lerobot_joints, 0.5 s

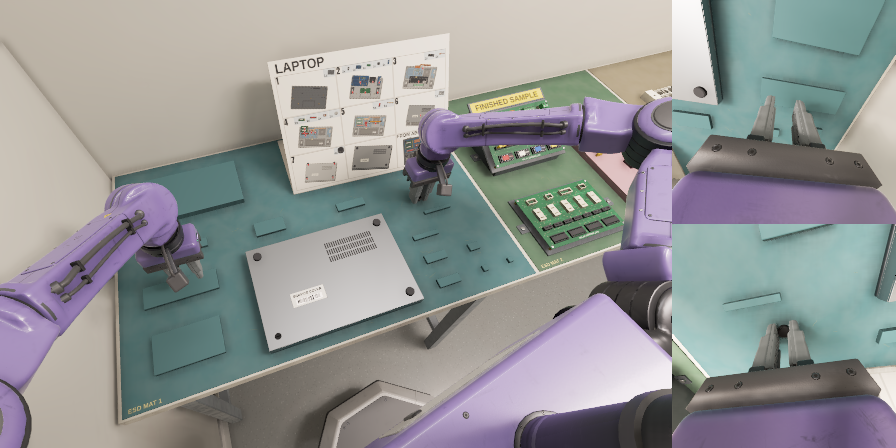R joints 116 56 49 104 -57 -82 75, 499 -292 16, 0 -1 -100, 19 98 -1, 17. L joints 131 33 32 94 -34 -72 41, 541 250 72, 0 0 -100, 20 98 0, 26. Torso joints 716. Base. Camera 149 166 712, 46 -29 -84, -51 -86 2
{"right_j1.pos": 115.7, "right_j2.pos": 55.9, "right_j3.pos": 49.5, "right_j4.pos": 103.5, "right_j5.pos": -57.0, "right_j6.pos": -81.6, "right_j7.pos": 75.1, "right_grip.pos": 18, "left_j1.pos": 131.4, "left_j2.pos": 33.4, "left_j3.pos": 31.7, "left_j4.pos": 93.9, "left_j5.pos": -33.7, "left_j6.pos": -72.0, "left_j7.pos": 41.4, "left_grip.pos": 28, "t1.pos": 716.4, "forward.pos": 0.0, "left.pos": 0.0, "turn_left.pos": 0.0}

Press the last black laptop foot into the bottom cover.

{"right_j1.pos": 118.2, "right_j2.pos": 57.0, "right_j3.pos": 51.2, "right_j4.pos": 104.5, "right_j5.pos": -53.9, "right_j6.pos": -86.3, "right_j7.pos": 76.8, "right_grip.pos": 0, "left_j1.pos": 131.4, "left_j2.pos": 33.4, "left_j3.pos": 31.6, "left_j4.pos": 93.9, "left_j5.pos": -33.7, "left_j6.pos": -71.9, "left_j7.pos": 41.4, "left_grip.pos": 28, "t1.pos": 716.9, "forward.pos": 0.0, "left.pos": 0.0, "turn_left.pos": 0.0}
